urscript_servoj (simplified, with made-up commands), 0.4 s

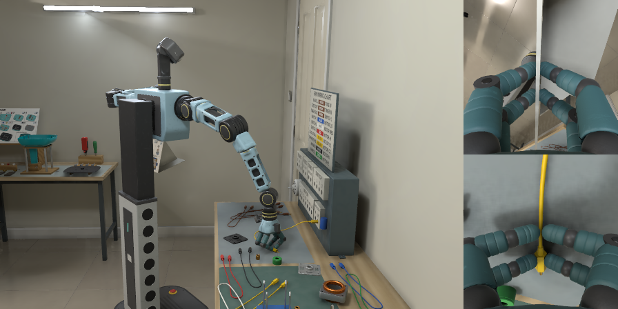R joints 8 84 -82 61 -42 23 129, 151 -665 -5, 0 -8 -100, 100 -3 0, 1, tips 19 -8 109, 19 9 109, -19 11 110, -19 -11 109. L joints 93 111 -84 113 -87 113 2, 247 519 360, -25 0 -97, 97 0 -25, 0, tips 19 4 129, 19 -9 129, -19 -9 130, -19 3 130. Torso joints 842. Base. Camera -911 -1789 713, 60 78 -21, 79 -61 1
right: servoj([0.1375, 1.4654, -1.4397, 1.0721, -0.7333, 0.4050, 2.2554])
right: rq_move(252)
right: set_thumb([0.019, -0.008, 0.109])
right: set_index([0.019, 0.009, 0.109])
right: set_middle([-0.019, 0.011, 0.110])
right: set_ring([-0.019, -0.011, 0.109])
left: servoj([1.6264, 1.9318, -1.4740, 1.9708, -1.5178, 1.9692, 0.0402])
left: rq_move(255)
left: set_thumb([0.019, 0.004, 0.129])
left: set_index([0.019, -0.009, 0.129])
left: set_middle([-0.019, -0.009, 0.130])
left: set_ring([-0.019, 0.003, 0.130])
set_torso([0.842])
set_base([0.000, 0.000, 0.0000])

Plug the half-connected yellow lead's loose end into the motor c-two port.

right: servoj([0.1370, 1.4597, -1.4385, 1.0634, -0.7289, 0.4082, 2.2496])
right: rq_move(255)
right: set_thumb([0.019, 0.000, 0.110])
right: set_index([0.019, 0.002, 0.110])
right: set_middle([-0.019, 0.012, 0.109])
right: set_ring([-0.019, -0.013, 0.109])
left: servoj([1.6273, 1.9304, -1.4708, 1.9741, -1.5178, 1.9733, 0.0449])
left: set_thumb([0.018, -0.013, 0.119])
left: set_index([0.019, 0.026, 0.100])
left: set_middle([-0.020, 0.028, 0.097])
left: set_ring([-0.019, -0.029, 0.105])
